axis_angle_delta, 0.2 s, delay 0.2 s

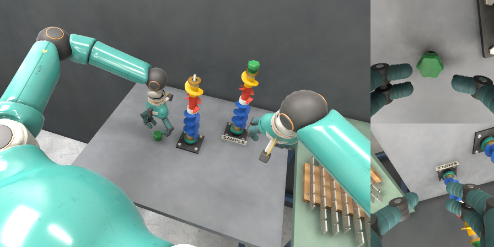R 486 -219 280, 46 20 -87, -10 98 17, 33, tips 0 -25 145, 12 25 147, -12 24 146. L 508 161 53, -2 1 -100, -9 -100 -1, 41, tips 0 30 130, 12 -29 131, -12 -28 131. Base. Camera 16 -261 763, 59 36 -72, 55 -84 3

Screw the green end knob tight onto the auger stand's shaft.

right position: 0.0 0.0 0.0; gripper: 3.3; thumb: 0.0 0.0 0.0; index: 0.0 0.0 0.0; middle: 0.0 0.0 0.0
left position: 0.1 0.0 -0.4; rotation: 0.25 -0.87 0.41 0.3; gripper: 4.1; thumb: 0.0 0.0 0.0; index: 0.0 0.0 0.0; middle: 0.0 0.0 0.0
base: 0.0 0.0 0.0
